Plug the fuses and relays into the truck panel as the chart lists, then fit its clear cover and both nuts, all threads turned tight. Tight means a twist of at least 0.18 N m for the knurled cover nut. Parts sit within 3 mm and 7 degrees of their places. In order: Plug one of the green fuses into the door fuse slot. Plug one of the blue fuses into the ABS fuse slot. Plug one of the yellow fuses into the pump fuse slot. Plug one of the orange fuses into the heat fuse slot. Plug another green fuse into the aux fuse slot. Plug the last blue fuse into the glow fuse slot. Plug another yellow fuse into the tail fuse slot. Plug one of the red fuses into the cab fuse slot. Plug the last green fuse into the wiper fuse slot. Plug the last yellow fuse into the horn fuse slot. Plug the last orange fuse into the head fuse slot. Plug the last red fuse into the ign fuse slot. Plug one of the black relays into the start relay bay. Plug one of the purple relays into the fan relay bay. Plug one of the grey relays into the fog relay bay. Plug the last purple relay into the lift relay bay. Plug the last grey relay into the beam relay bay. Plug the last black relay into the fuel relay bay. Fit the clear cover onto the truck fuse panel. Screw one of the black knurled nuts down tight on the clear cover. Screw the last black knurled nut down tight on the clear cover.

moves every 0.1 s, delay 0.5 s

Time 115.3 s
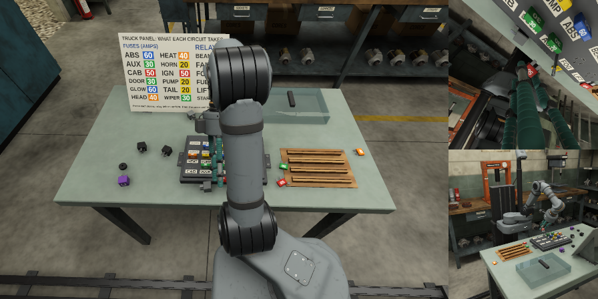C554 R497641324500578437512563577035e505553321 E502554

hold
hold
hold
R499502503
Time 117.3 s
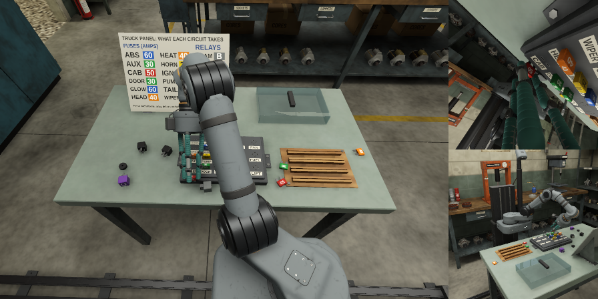C554 R476647331499570429503571570035e494567334 E502554

R499510508
R500507501
hold
hold
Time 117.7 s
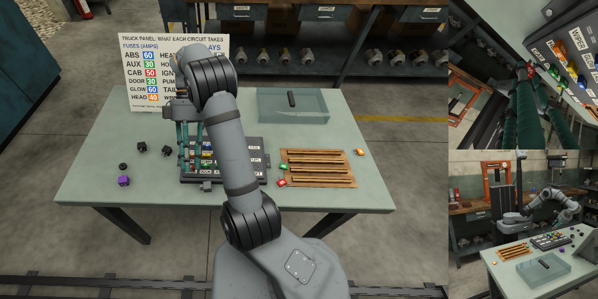C554 R475640337499573432503568573034e495566336 E502554

hold
hold
hold
R500501500498500502500
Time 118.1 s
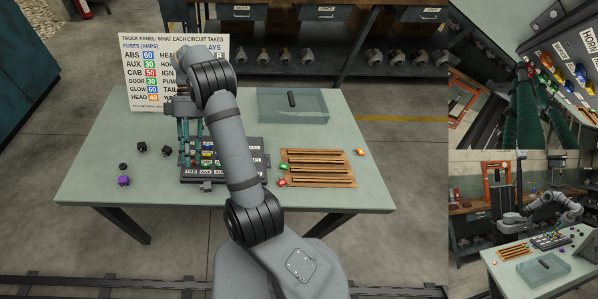C554 R475643342499574432503568574034e495569340 E502554

R500502501496500504500
R500502502
R500502501
R500504499500500500500
R500506499
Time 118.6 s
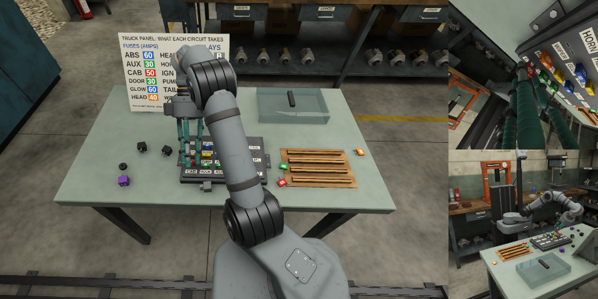C554 R475643342499574432503568574034e495569339 E502554

R500505501
hold
hold
R500502500500500500500
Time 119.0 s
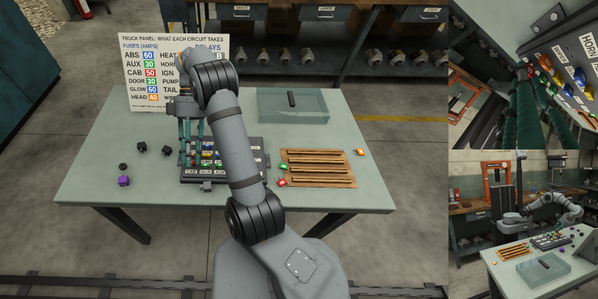C554 R475644342497571430501570571034e496571342 E502554

hold
hold
R499505500
R499509500
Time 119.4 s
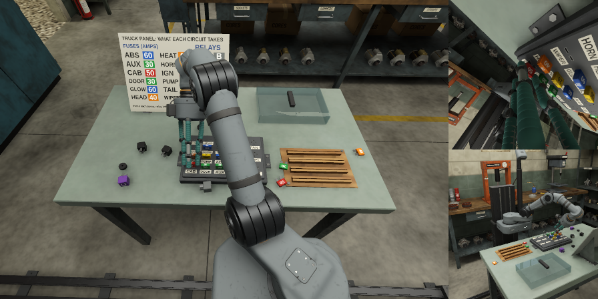C554 R475645342497571430501570571034e496572342 E502554

R499510500
R500511500
R500509500
R500507500
R500503500
R500499500
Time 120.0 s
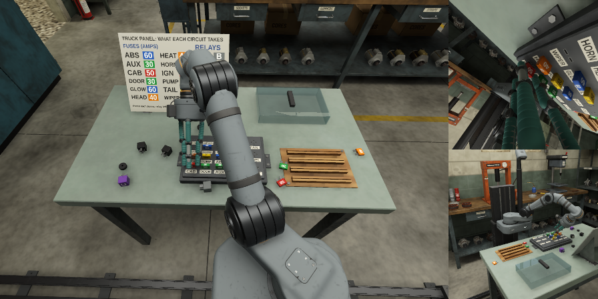C554 R474646342497571430501571571034e495573343 E502554

hold
hold
hold
hold
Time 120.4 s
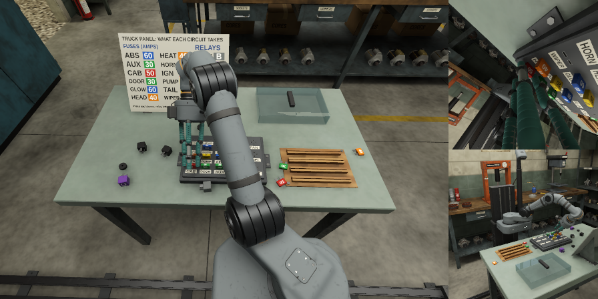C554 R474647342496571429501571571034e495573343 E502554

hold
hold
R500499500500500500510
R500499500500500500505
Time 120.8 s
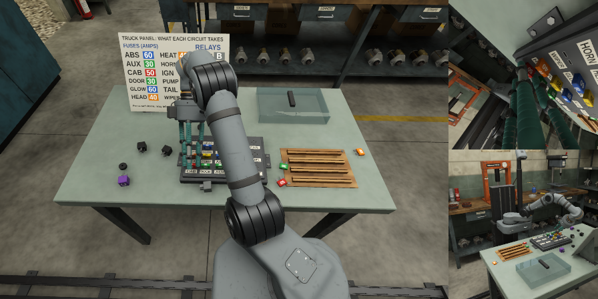C554 R475647342497571430501570571034e496573342 E502554

R500499500
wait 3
R500492500
R502484500501500500500
R516481501505499500500
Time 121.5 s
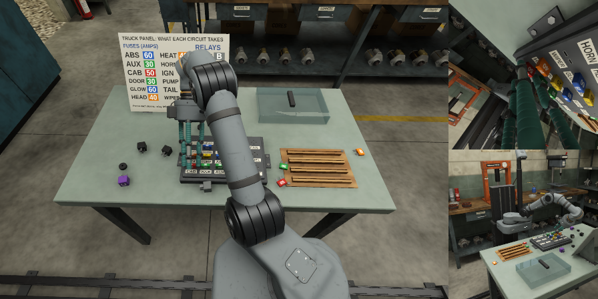C554 R475647342497571430501570571039e496572342 E502554

R532483502509497501507e516473479
R545487503512496501500e521470472
R552492504515496501500e524469468
R555497505516495500500
R556499504516495500500
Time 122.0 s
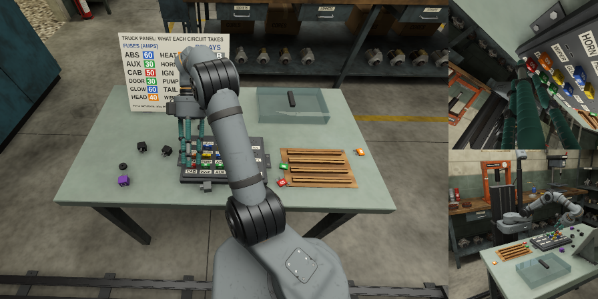C554 R476642342497572431501569572039e497570341 E502554

R556501504516495499500
R556502504516494499500
R556504504515494499500
R556506504515494498500
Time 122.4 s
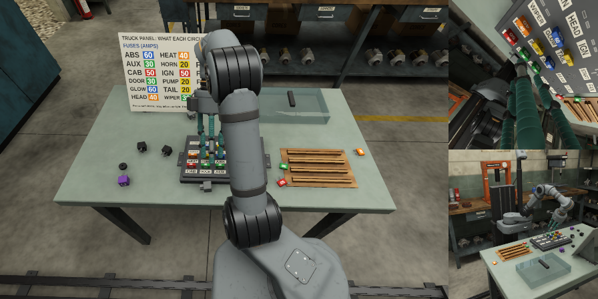C554 R495638343498585447496553585046e505557330 E502554

R556509504516495498500
R554511504516495498500
R548514504514495498500
R540517503511496498500
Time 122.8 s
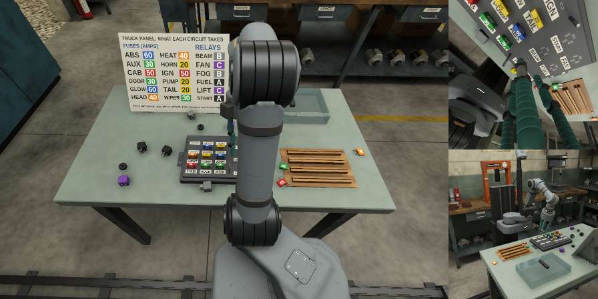C554 R519638345501595468489531594046e515547315 E502554

R526517502507498498500
R513514501504499499500
R505508500
hold
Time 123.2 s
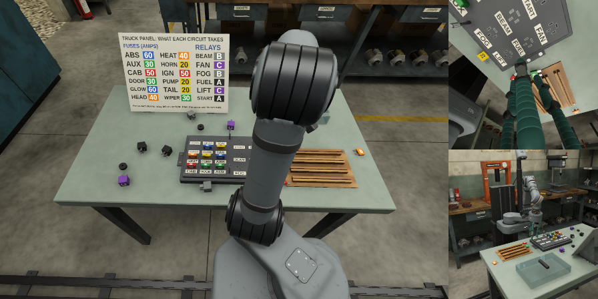C554 R542643346504600491482509598046e522543304 E502554

R500500500
hold
hold
hold
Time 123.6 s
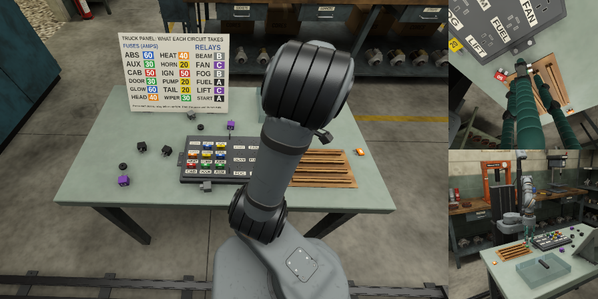C554 R552649347505600501479500598046e526543302 E502554

R500500500500500500467
hold
hold
hold
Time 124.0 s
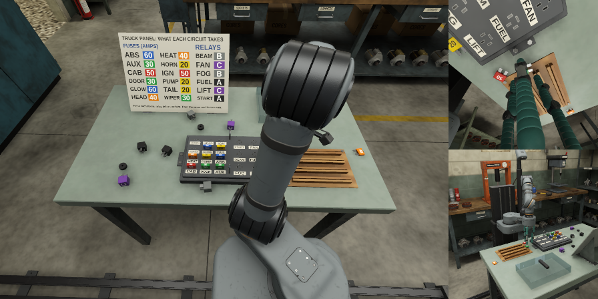C554 R552650347505600501479500598046e526543303 E502554

hold
hold
hold
hold
R501502501500499501500
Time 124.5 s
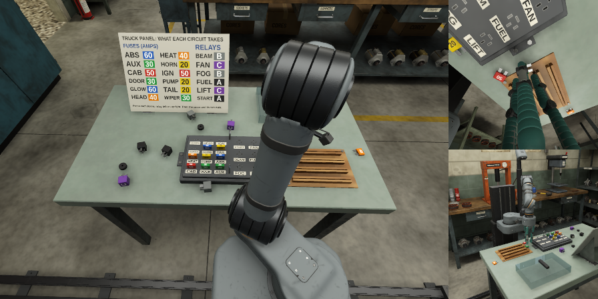C554 R552650347505600501479500598028e526543303 E502554

R502507501500497503500
R502512501499496503500
R502516500499497502500e506506512
R501516500500498501500
R500511500
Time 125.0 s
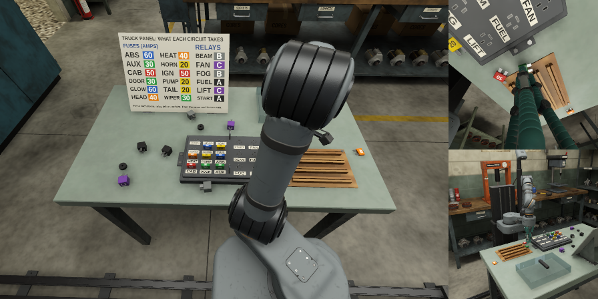C554 R552650347505600501479500598013e526543303 E502554

R500506502
R500503504
R499503509500500500500
R499503515500501501500
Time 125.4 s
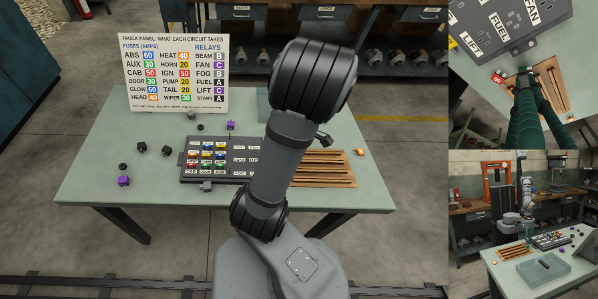C554 R553654347502600500475501597013e529544307 E502554

R499503518
R499503520500501500500
R499503521500501500500
R499503520500502501500
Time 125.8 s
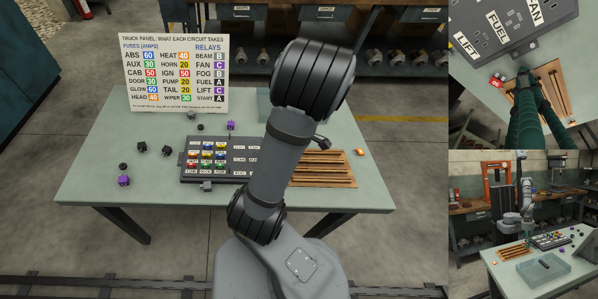C554 R553657348501600500474500597013e530545309 E502554

R500503520
R500503520501501500500
R499503520501501500500
R499503520
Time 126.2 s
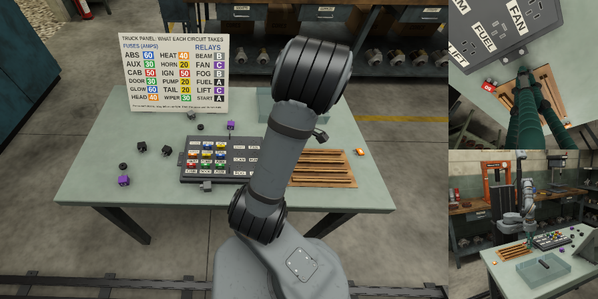C554 R553657355501600499475501597013e531547314 E502554

R499504520500501501500
R499504520
R499505521
R499507520
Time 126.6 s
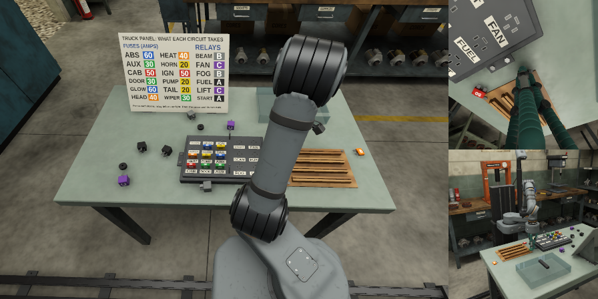C554 R553657363501600499477501597013e533549320 E502554

R499507517
R500503511
R500504507
hold
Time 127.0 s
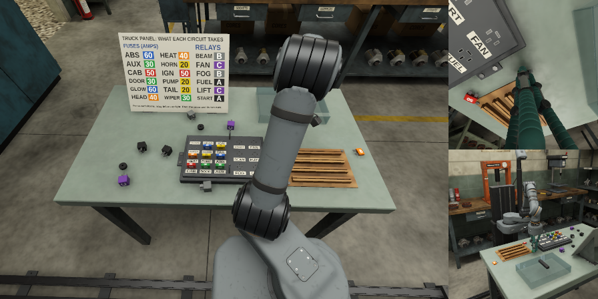C554 R552657371501600498479502598013e534551326 E502554

hold
hold
hold
R500497500
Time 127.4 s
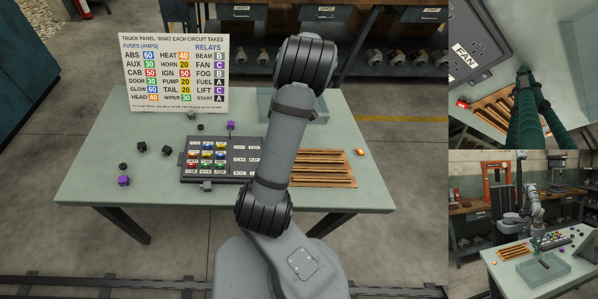C554 R552658377500600498479502598013e535554331 E502554

R500489500501502500533
R500482496501513500500
R500480492500524500500
R500487491500529500500
R501496491500529500500
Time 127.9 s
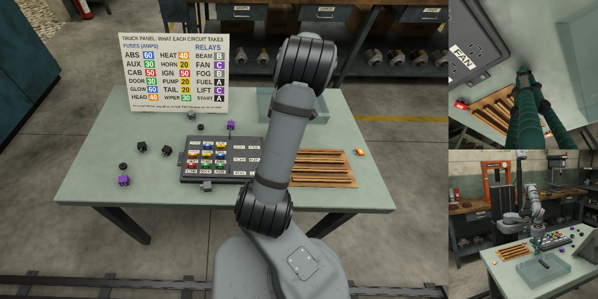C554 R552658378500600499479501598013e535554331 E502554

R501503493499522500500
R501505496499513500500
R500504499
R500502500500501500500
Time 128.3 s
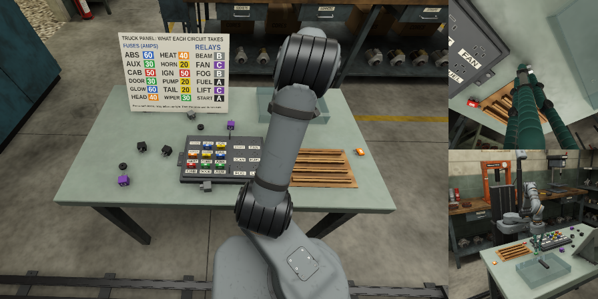C554 R552652376500600500497500600026e534551327 E502554

hold
R500500500
R500501499
R500504497
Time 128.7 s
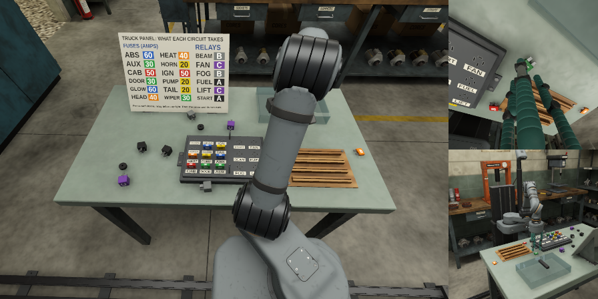C554 R553652373500600499529501596046e534551325 E502554

R500508495
R500513496500501500500e498505501
R500516498
R499514499
R500509500
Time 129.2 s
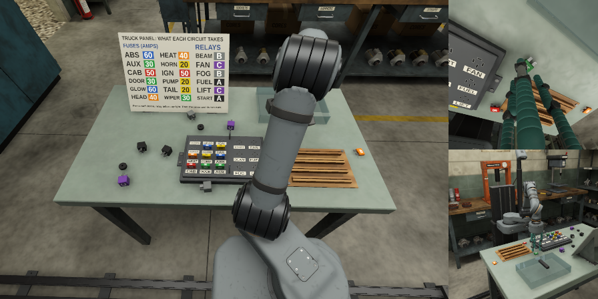C554 R552652373500600499530501595046e534551325 E502554

R501504500
R500501500
hold
R500501500500500500486
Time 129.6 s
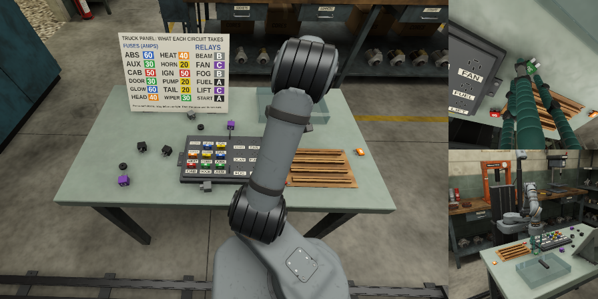C554 R552658371500600499531501595046e534553325 E502554

hold
hold
hold
hold
hold
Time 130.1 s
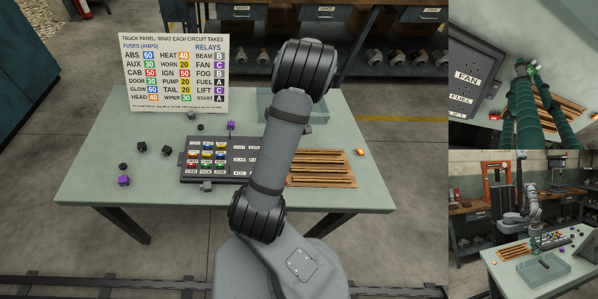C554 R552660371500600499531501595046e534553326 E502554

hold
hold
R499492499
R496483498499499500500
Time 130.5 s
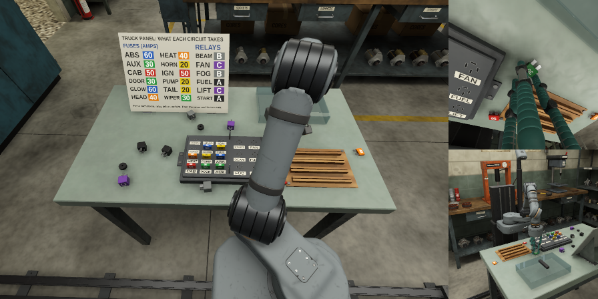C554 R553660371500600500531500595035e534553326 E502554

R486471492496498500500
R473465484493497500500
R462466476491496500500
R454471471489496501500
R450476469487495502500
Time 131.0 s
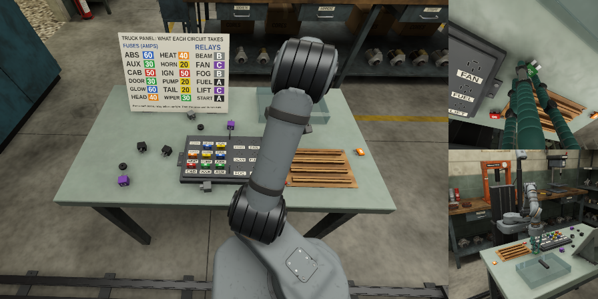C554 R552657371500600499531501595035e533553325 E502554

R449481469486495502500
R448485468486495502500
R447487467487495502500
R447490466487495502500
